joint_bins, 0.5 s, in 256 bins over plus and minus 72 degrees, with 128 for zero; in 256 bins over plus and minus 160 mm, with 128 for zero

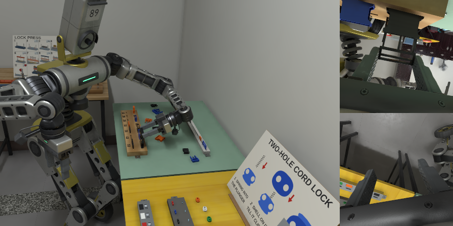R joints 138 77 -125 104 -78 100 -56, 381 -410 222, 0 0 -100, -98 17 0, 70. L joints 56 41 -67 87 -48 94 -95, 340 98 97, -67 -64 -39, 69 -73 1, 56. Torso joints 331. Base. Camera 995 -867 790, -43 78 -45, 86 51 7

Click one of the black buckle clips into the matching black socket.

128 128 128 128 128 128 128 162 125 126 127 124 125 128 123 106 128 128 128 128
